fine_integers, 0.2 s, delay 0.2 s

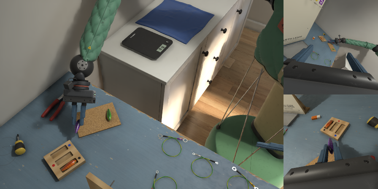R 958 -84 67, 34 69 -63, 89 -45 0, 17. L 587 379 296, 73 -65 -19, -53 -72 44, 110. Camera 950 540 910, -24 -60 -76, -93 37 0
95762,-8396,6733,-21198,-13107,-10027,1726,58697,37935,29553,19753,-2644,13555,11000

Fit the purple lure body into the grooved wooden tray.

98794,-5942,6691,-23604,-10148,-11194,1518,58704,37939,29551,19753,-2659,13567,11000
